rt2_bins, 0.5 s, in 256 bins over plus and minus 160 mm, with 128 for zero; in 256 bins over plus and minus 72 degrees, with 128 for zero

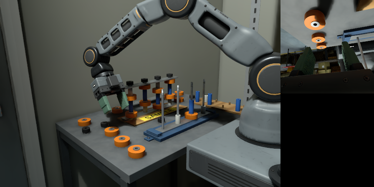R 446 233 955, -55 0 -84, 0 -100 0, 60. Base. Camera -170 634 1182, 75 -62 -25, -64 -77 -3

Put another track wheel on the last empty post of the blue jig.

0 134 138 109 128 128 128 93 128 128 128
